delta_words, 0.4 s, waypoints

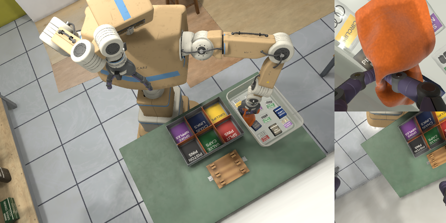R -243 822 431, -1 100 -9, 99 0 -10, 126, tips 0 -74 146, 0 74 147. L 250 1397 532, 0 100 0, 96 0 -29, 2, tips 0 -2 144, 0 -21 145. Base. Camera 1440, -12 92 37, 99 13 0

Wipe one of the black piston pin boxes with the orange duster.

R right 0 tipaway 0 L down 1 away 33 tipaway 0 close 2t500487493i500521492 B500500500
